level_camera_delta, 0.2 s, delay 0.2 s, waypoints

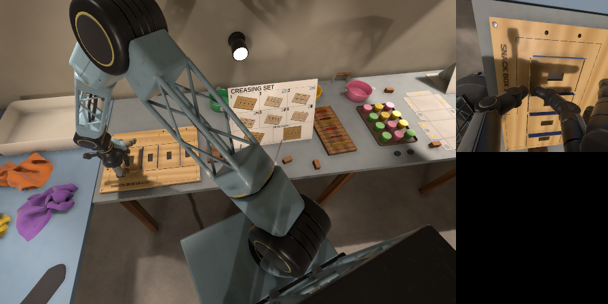R -446 842 488, 1 99 13, -14 -13 98, 8, tips 0 -19 175, 30 124 158, 0 13 177, -30 120 161. Base. Head -25 56. Camera 923, 0 83 55, 100 0 0

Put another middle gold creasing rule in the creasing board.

R561425499500500498497t500502500i500501498m500499500r500504496 B500500499
